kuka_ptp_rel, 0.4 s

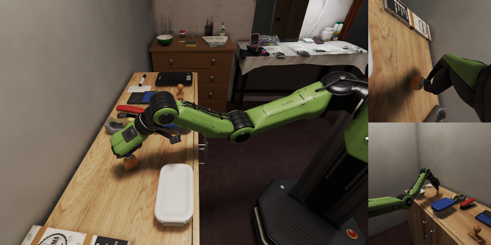R joints 66 31 59 -83 -27, 672 -525 879, -5 -50 -87, 99 -11 0, 4, tips 15 32 124, 16 59 126, 6 43 72, -10 40 64. Torso joints 460. Camera 795 -100 1327, -51 -58 -64, -74 67 -3

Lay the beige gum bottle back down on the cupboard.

PTP_REL {A1 1.19, A2 -0.04, A3 -0.24, A4 -0.75, A5 -0.54}
GRIP(0.0)
SET_middle({middle_x 0.1, middle_y 0.2, middle_z -2.9})
SET_ring({ring_x 0.0, ring_y 0.6, ring_z -2.5})
